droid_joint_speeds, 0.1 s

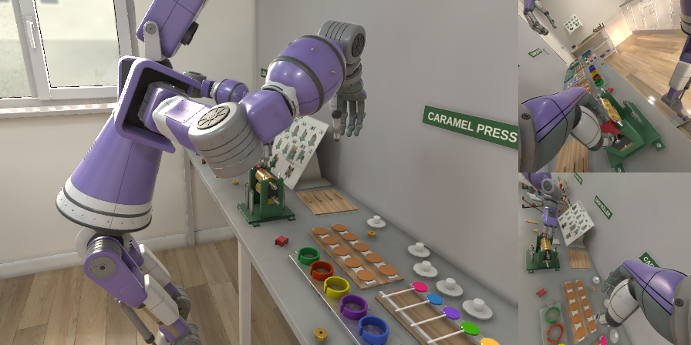R joints 86 84 -35 106 107 -84 -15, 418 -351 390, 0 0 -100, 76 65 0, 38, tips 15 20 124, 21 73 125, 4 73 126, -13 74 122. L joints 103 57 -95 114 107 -53 -45, 402 112 170, 0 0 -100, 3 100 0, 20, tips 15 -29 124, 24 -65 125, 6 -65 125, -10 -42 56. Torso joints 471. Base. Camera -46 -1039 592, 34 87 -35, 93 -36 1

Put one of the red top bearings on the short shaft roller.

[0.00, 0.00, 0.00, -0.01, 0.00, 0.00, -0.01, 0.60, 0.000, 0.000, 0.000, 0.000, 0.000, 0.000, 0.000, 0.000, 0.000, 0.000, 0.000, 0.000, -0.02, -0.03, 0.00, -0.03, -0.02, 0.02, 0.00, 0.94, 0.000, 0.000, 0.000, 0.000, 0.000, 0.000, 0.000, 0.000, 0.000, 0.000, 0.000, 0.000, 0.000, 0.000, 0.000, 0.00]
